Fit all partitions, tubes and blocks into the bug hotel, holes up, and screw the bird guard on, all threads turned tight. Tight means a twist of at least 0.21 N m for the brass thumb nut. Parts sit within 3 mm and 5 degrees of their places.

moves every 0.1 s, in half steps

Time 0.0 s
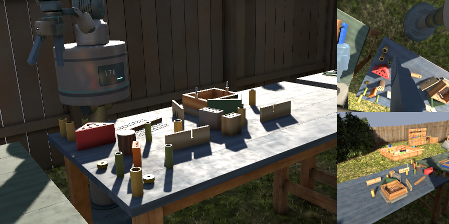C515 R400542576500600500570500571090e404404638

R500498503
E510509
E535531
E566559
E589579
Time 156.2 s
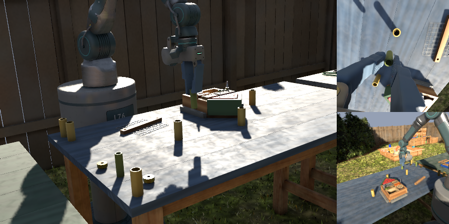C515 R517568557504600493445508583020e459443612

R542498631499500497500
R543498630498500496500
R542498631
R543498630499498497500
R543498630499500497500
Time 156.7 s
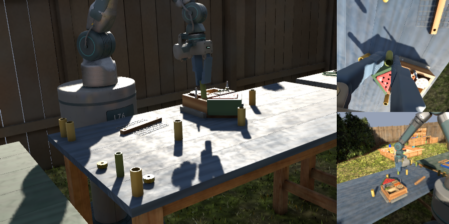C515 R528568590505599491445511583020e461439628

R543498630499500497500
R543500630499500497500
R543502627
R538504612499500497500
R532504593
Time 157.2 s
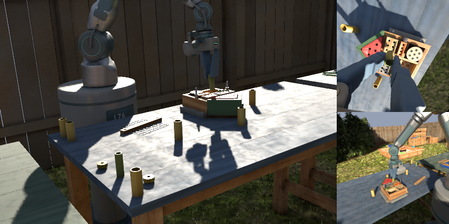C515 R538568622507599488446513583020e465439640

R523508570
R516510549
R508514524
R503514509
R499512502
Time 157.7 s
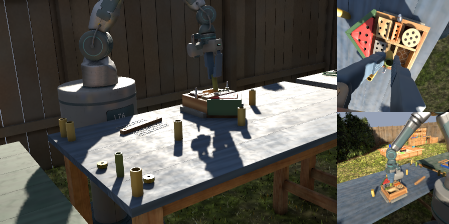C515 R542572633507599489446513583020e469441645

R497508501
hold
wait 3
R498498499
R495498497
hold
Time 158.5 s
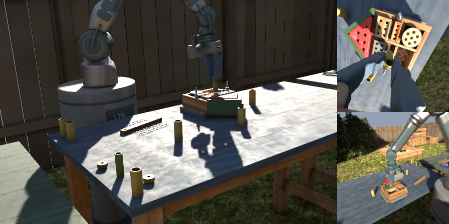C515 R542573633507599489446513583020e470441644

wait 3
R498498499
R497500501
R497504501
R497504501
R497504501
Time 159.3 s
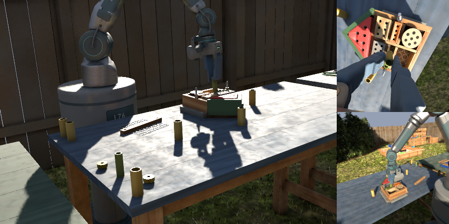C515 R542574633507599489446513583020e471441644

R497504501
R496504502
R496502502
R496500502
R497500501
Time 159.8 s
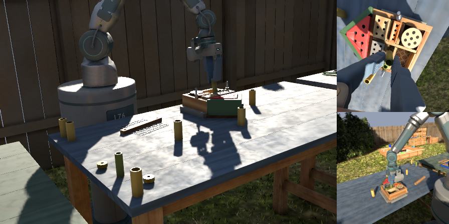C515 R542575633507599489446513583020e471442645

R499502497505500503500
R501500496512500508500
R501500496512500508500
R499498497507500504500
R498500499505500503500
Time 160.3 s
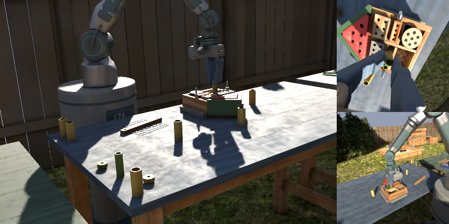C515 R542576632503600495445505584020e474443642

R501500498507500504500
R502500497508500506500
R502500497509500504500
R500502500
R500506500502500501500
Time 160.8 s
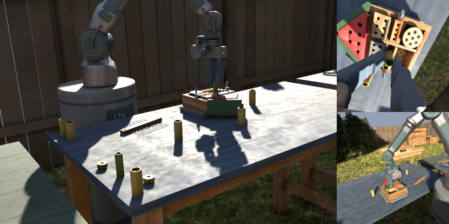C515 R543577632499600502445498584020e476445640

R501506503
R502506501
R502504501
R500506500
R499506502
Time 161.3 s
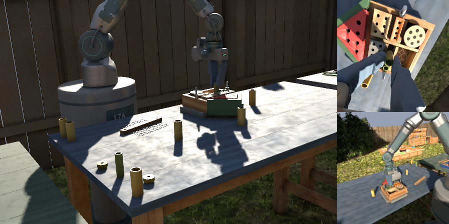C515 R544579632499600501445498584020e478446640

R497508501
R497508501
R497508498
R498506499
R497506501
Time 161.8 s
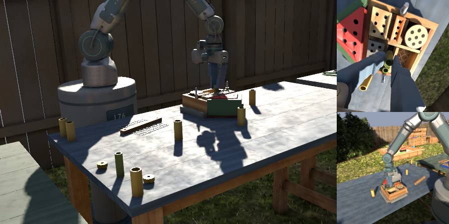C515 R544582632499600501445498584020e480447640

R497506501
R497508501
R498508499
R497508501
hold
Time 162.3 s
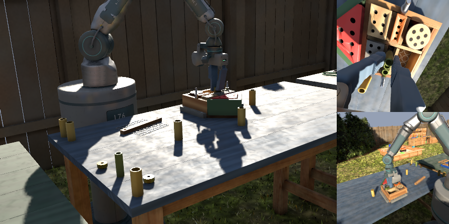C515 R544584632499600501445498584020e481449640

hold
hold
R497496501500500500510
R497496501500500500505
hold
hold
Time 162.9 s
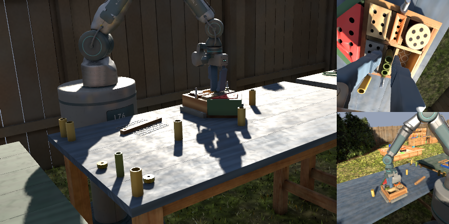C515 R544584632498600501445498584030e481449640

hold
hold
hold
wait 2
R494480494
R488464482500500500508
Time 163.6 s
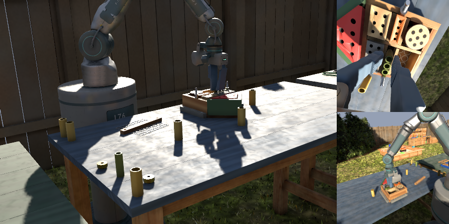C515 R544582632499600501445498584025e481448640

R473464458
R459478432
R447490407
R440496392
R435498384
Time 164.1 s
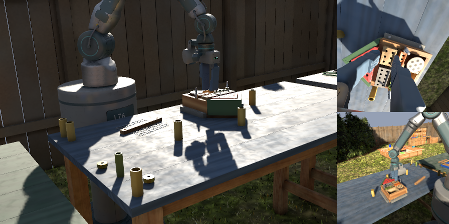C515 R532579611499600502445498584033e472444632

R434498383
R432496382
R432498382
R432498382
R434498383497500501500
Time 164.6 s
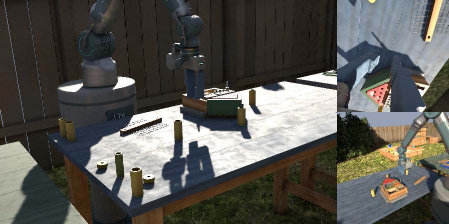C515 R516579581499600502445498584033e465443618

R435498382
R435498382497500501500
R433498381
R434498383
R435498382497500501500
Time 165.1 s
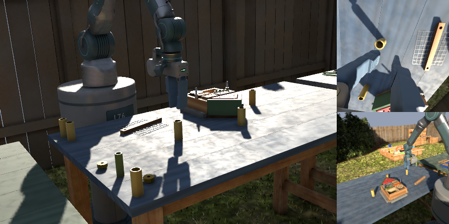C515 R499579551500600502445498583033e458446604

R435498382
R435498382
R435498382497500501500
R437498383
R437498383
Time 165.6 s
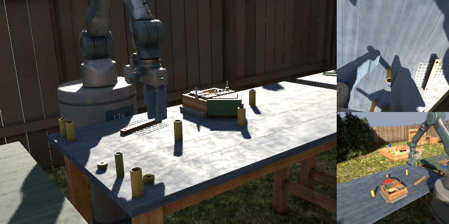C515 R483579521500600502445499583033e451453588

R437498383
R437496383
R436496384
R438498388
R445498403
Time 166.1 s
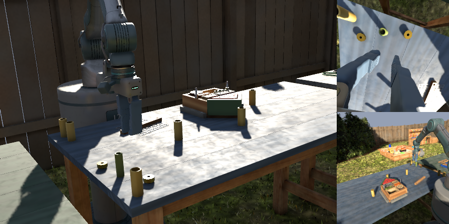C515 R467579491500600502445499583033e444466572

R455498419
R470496441
R479498459
R487500477
R492504487
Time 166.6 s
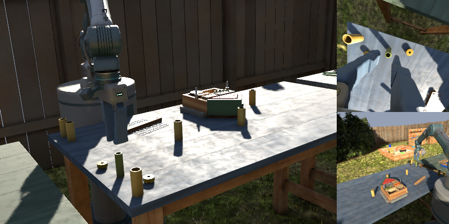C515 R460579479500600501445499583033e440475564

R498504496
R500504500
R501502503
R501500503498500499500
hold
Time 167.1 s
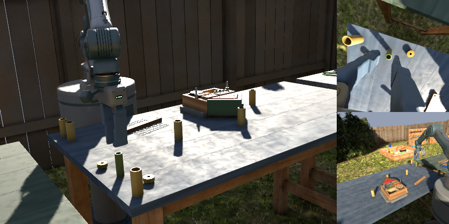C515 R460581478500600500445500583033e440476563

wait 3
R501496506
hold
R501496506
hold
hold
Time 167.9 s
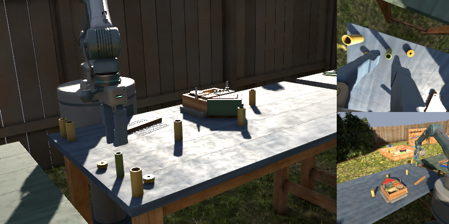C515 R460581479500600500445500583033e440476564

R504508505
R506522506
R506538506
R502544504
R501540503
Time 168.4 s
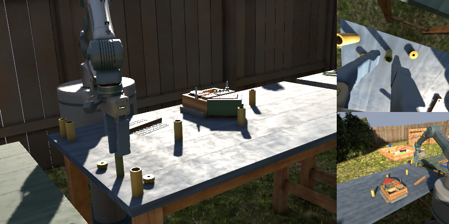C515 R461589479500600500445500583033e441479562

R501528503
R502512501
R502502501
hold
hold
R500496500500500500467
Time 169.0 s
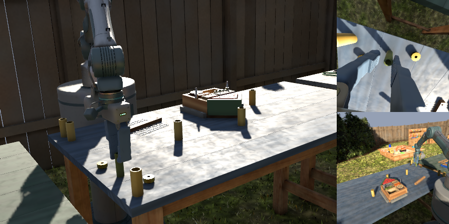C515 R461592479500600500445500583033e441481561

hold
hold
hold
hold
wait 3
R499478504
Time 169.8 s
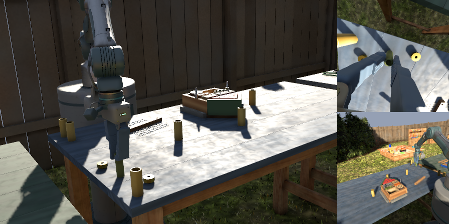C515 R461592479500600500445500583020e441481561

R501456506
R503424509
R508406517
R515398534
R525406553498500499500
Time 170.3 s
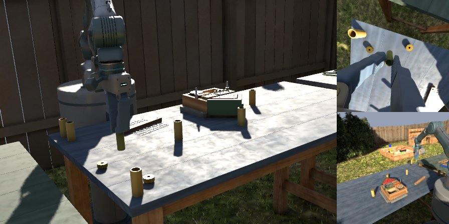C515 R464572483501600500445501583020e441471567

R536432575
R546458593
R555484609500500500500
R558492618498500499500
R561496625498500496500
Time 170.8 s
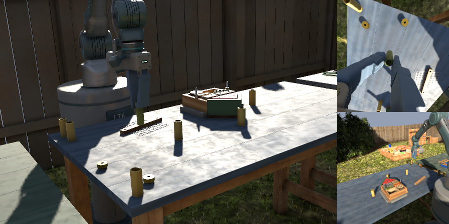C515 R476564508501600497445503583020e444453585

R561496625
R562498626499500497500
R564498624498500499500
R564498624
R562498623499500497500
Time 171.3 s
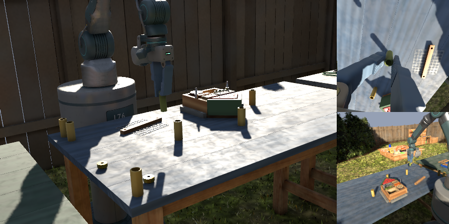C515 R492564539502600495445506584020e448442604

R562498623498500496500
R561498625498498496500
R561498625
R562498623499500497500
R563498622
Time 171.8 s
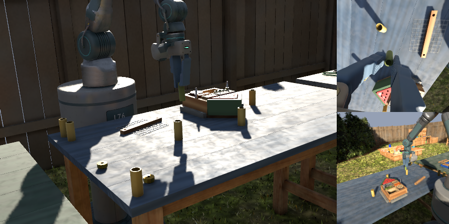C515 R508564571504600492445509583020e450436621

R562498623499500497500
R562498623499500497500
R562498623498500496500
R562498623
R562498623499498497500
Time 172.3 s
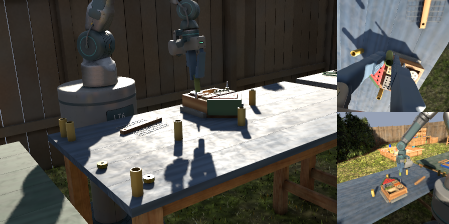C515 R524564602506599489446512583020e454435633

R564498621
R563500619
R554504606501500498500
R545512588
R530522556
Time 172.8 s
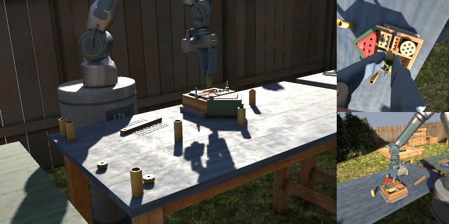C515 R537566628506599488445513583020e462437643

R517530528502500497500
R506528509
R499522502
R499512502
R498508499
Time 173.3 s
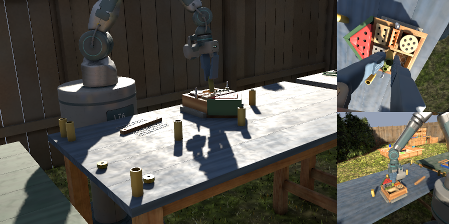C515 R538573631507599489445513583020e467440644

hold
R498500499
hold
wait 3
R494498498
hold
